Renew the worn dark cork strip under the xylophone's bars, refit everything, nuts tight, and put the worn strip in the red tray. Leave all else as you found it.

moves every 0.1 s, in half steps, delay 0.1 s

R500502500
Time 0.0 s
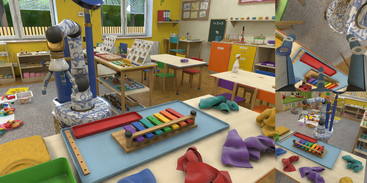C520 R405577471500600500573500568142t500418647i571541647m429541647e399513552

R500500500
R500492500e500488500
R500480500e500476500
R500468500e500464500
R500460500e500458500
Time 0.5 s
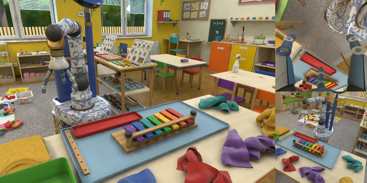C520 R405574471500600500573500568142t500418647i571541647m429541647e399509552

R500452500e500456500
R500450500e500458500
R500454500e500458500
R500460500e500458500
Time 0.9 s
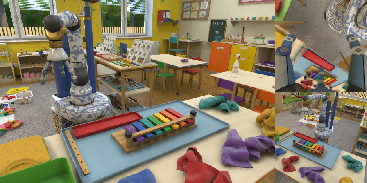C520 R405563471500600500573500568142t500418647i571541647m429541647e399500552

R500462500e500458500
R500460500e500458500
R500458500e500458500
R500462500e500458500
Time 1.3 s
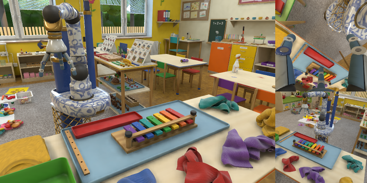C520 R405553471500600500573500568142t500418647i571541647m429541647e399491552

R500464500e500458500
R500462500e500458500
R500460500e500458500
R500462500e500458500
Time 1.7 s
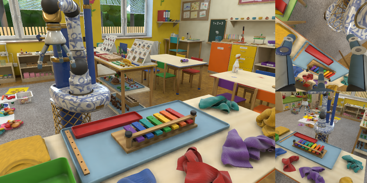C520 R405545471500600500573500568142t500418647i571541647m429541647e399482552

R500462500e500458500
R500458500e500458500
R500460500e500458500
R500462500e500458500
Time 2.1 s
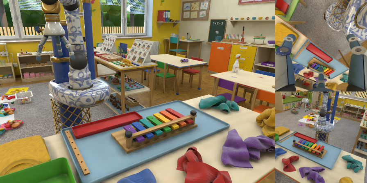C520 R405535471500600500573500568142t500418647i571541647m429541647e399473552

R500466500e500458500
R500474500e500458500
R500486500e500472500
hold
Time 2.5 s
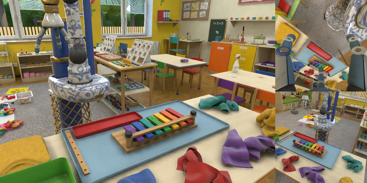C520 R405529471500600500573500568142t500418647i571541647m429541647e399464552

hold
hold
B504503500
B512511500
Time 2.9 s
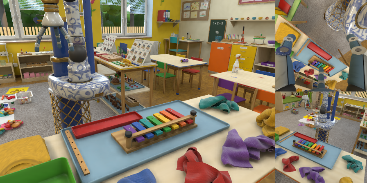C520 R405528471500600500573500568142t500418647i571541647m429541647e400465551

R503502499 B522520500
B530528500
B537533500
B542538500
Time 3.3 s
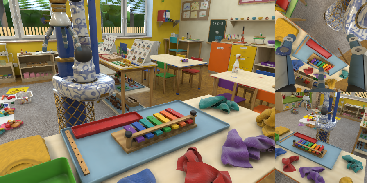C520 R419528470500600500573500568142t500418647i571541647m429541647e416465550

B545540500
B544539501
B541537501
B535532500
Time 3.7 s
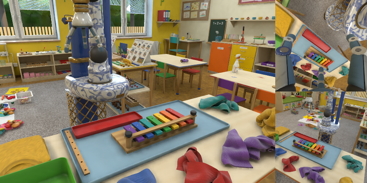C520 R444528467500600500573500568142t500418647i571541647m429541647e441465547

B528525500
B520517500
B510509500
hold
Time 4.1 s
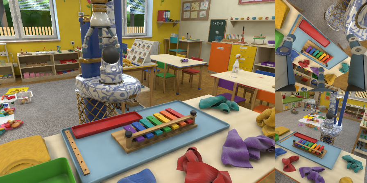C520 R459528465500600500573500568142t500418647i571541647m429541647e453465546

hold
hold
hold
hold
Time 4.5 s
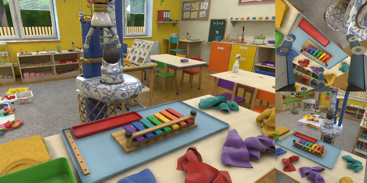C520 R459528466500600500573500568142t500418647i571541647m429541647e453465546

hold
R508500484500534500500t500504500i497498500m503498500
R517496466500570500500t500509500i492495500m508495500
R527498448500586500500t500512500i490494500m510494500
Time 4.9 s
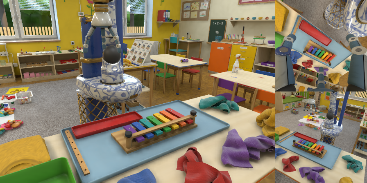C520 R460528462500600500588500548139t500423647i567538647m433538647e454465543

R533500436500590500500t500510500i491495500m509495500
R540502422500596500500t500507500i491495500m509495500
R547504414498600499500t500505500i491495500m509495500
R547504412498604499500t500505500i491495500m509495500
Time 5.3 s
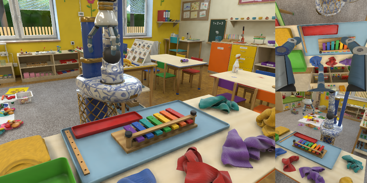C520 R469527446500600501598500479113t500434647i555532647m445532647e461467526

R546502411498608499500t500506500i491495500m509495500
R547504409497610501500t500507500i491495500m509495500
R547504409498612499500t500508500i491495500m509495500
R547510409498614499500t500508500i490494500m510494500
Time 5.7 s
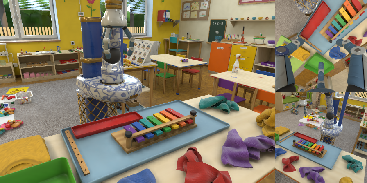C520 R479527427500600501552501415091t500442647i544526647m455526647e470475506

R544520415498614499500t500508500i490494500m510494500
R539546428497616501500t500508500i490494500m510494500
R529570443497614501500t500508500i489494500m511494500
R521588459496616498500t500510500i489494500m511494500
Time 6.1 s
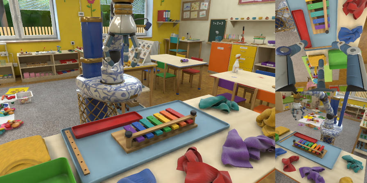C520 R487536411499600501470501405066t500452647i533519647m467519647e477488490

R513596471496616498500t500512499i490494499m510494499
R507598481497614501500t500512499i495497499m505497499
R506602485497614501500t500512500i496498500m504498500
R505604489498612499500t500506500i499499500m501499500
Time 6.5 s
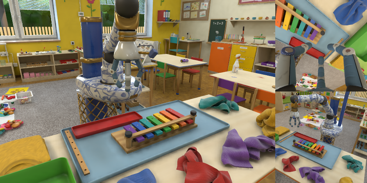C520 R490557406500600501408500460043t500467646i524514646m476514646e484494487

R504600493498608499500t500508497i486492494m514492494
R503596495497604501500t500502500i499499500m501500500e538532492
R502594496497604501500t500504500i496498499m504498499
R501582498497598501500t500514496i486492493m514492493
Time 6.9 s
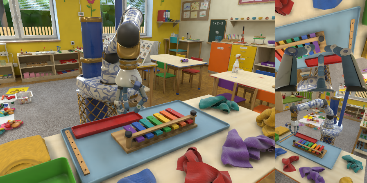C520 R491578405500600501407500537031t500472646i519511645m481511645e491501484

R498566499498594499500t500501501i504502502m496502502
R500550500498588499500m493504503
R500534500500578500500
R502518501500548500500i505503501
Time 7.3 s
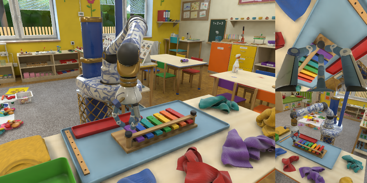C520 R490589405500600500448500586033t500474647i521512647m480512646e496507483

R500506500500518500500
hold
hold
R500502500
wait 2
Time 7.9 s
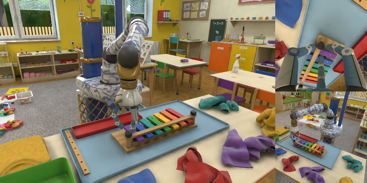C520 R491589405500600500455500590036t500474647i522513646m478513647e496508483

R500504500
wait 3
R500504500
R498508499
R498512499
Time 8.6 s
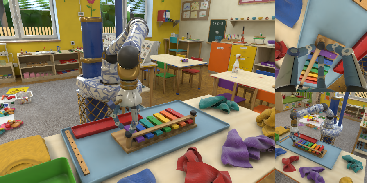C520 R491590405500600500455500589036t500474647i522513646m478513647e496508482

R498514499
R498514499
R498514499
R498514499
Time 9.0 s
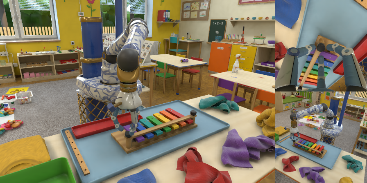C520 R490592404500600500455500590036t500474647i522513646m478513647e496509482

R501514498
R501514498
R500514500
R499512502
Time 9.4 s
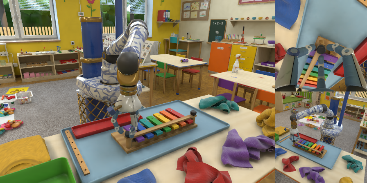C520 R490595404500600500455500590036t500474647i522513646m478513647e496510481

R500512500
R500510500
R500506500
hold
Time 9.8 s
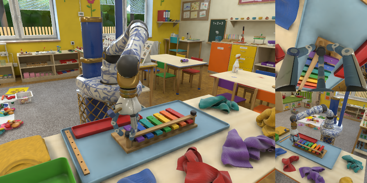C520 R490597404500600501455500590036t500474647i522513646m478513647e496511481

hold
Rt500502500i499500500m501499500
Rt500506500i496498500m504497500
hold
Rt500506500i496498500m505497500
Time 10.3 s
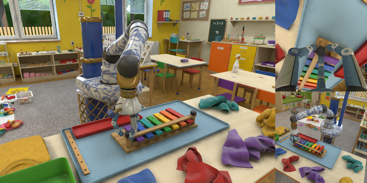C520 R490597404500600500455500589029t500478647i520512646m481511647e496511481

Rt500504500i496498500m504498500
Rt500502499i499499500m502499499
Rt500505497i495497497m506496496
Rt500507496i492495496m510494495
Rt500508497i492495496m510494495
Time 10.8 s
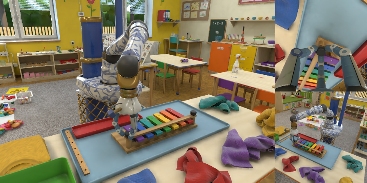C520 R490597404500600500455500589024t500480646i517510646m482510646e496511481

R500502500500468500500
R500502500500424500500t500507497
R500500500500398500500
R500500500500392500500t500508497i492495496m511494495
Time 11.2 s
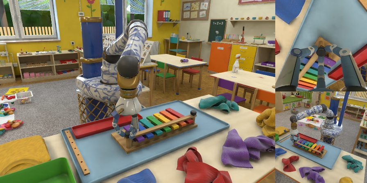C520 R490597404500600500427500568023t500481646i517510646m482510646e494509480

R500502500500392500500t500509496i491494495m512493494
R500502500500392500500t500510495i489493494m514492493
R500500500500392500500
R500500500500392500500
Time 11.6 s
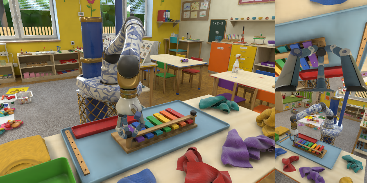C520 R490597404500600500400500495023t500481646i516510645m482510646e489506480

R500500500500392500500t500510496e483488498
R500500500500390500500
R499502502500390500500
R499502502502392501500
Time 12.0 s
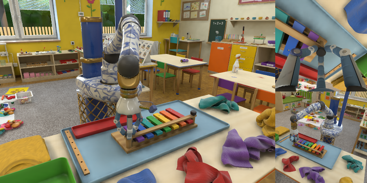C520 R490597404500600500435500424023t500481646i516510645m482509646e485504479

R500500500502392501500
R500500500500392500500
R499502502501392498500
R499502502500392500500
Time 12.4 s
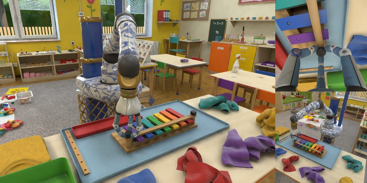C520 R490597404500600500509500400023t500481646i516510645m483510646e479503478

R500502500500392500500
R500500500502392501500
R500502500502392501500
R497502501500392500500
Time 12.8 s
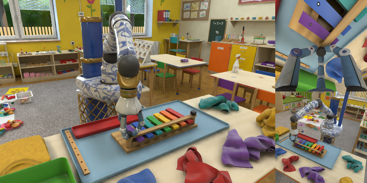C520 R490597404500600500578500437023t500481646i516510645m483510646e474502476

R497502501500392500500
R500502500500392500500
R500502500502392501500
R500502500502392501500
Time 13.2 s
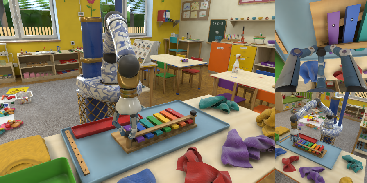C520 R490597404500600500599500512023t500481646i516510645m483510646e469502475

R500502500501390498500
R499502502501392498500
R498502499500392500500
R500502500500394500500i491492495
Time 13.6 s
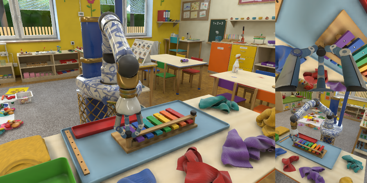C520 R490597404500600500560500580023t500481646i516510645m483509646e463503474

R499502502500422500500
R499502502500466500500
Rt500508497i493495497m510493495
hold
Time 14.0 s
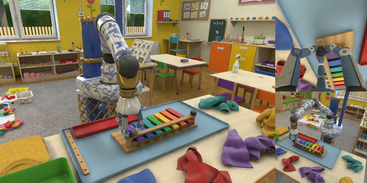C520 R490597404500600500519500598023t500481646i516509645m483510646e461504473

Rm510494495
R500502500500502500500t500504498i497498498m505497498
R500502500500504500500t500500499i500500499m500501500
R498502499500520500500t500499500i501500500m499501500
R498502499500540500500t500498500i501501500m499501500
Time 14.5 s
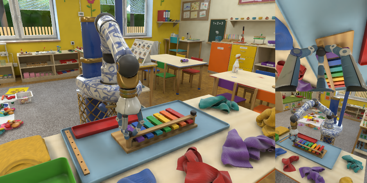C520 R490597404500600500522500598025t500480646i517510646m482510646e461504473

R499502502500568500500t500498500i502501500m498500500
R501502503500596500500t500497500i502502500m498500500
R502502501500610500500m498500499
R501502498500614500500
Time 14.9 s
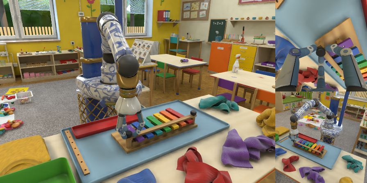C520 R490597404500600500572500570030t500477646i519511646m479511647e465503475

R500500500500612500500t500499500m499501500
R500500500500614500500t500499500i501500501
R500502500500614500500
R502502501500614500500i501500501
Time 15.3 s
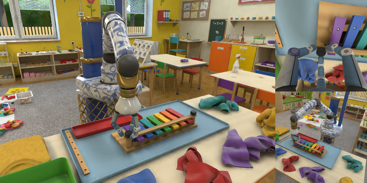C520 R490597404500600500600500493033t500476647i520512646m478512646e471502476

R500502500500614500500
R500502500500616500500
R500502500500616500500
R502500501500614500500i501500500
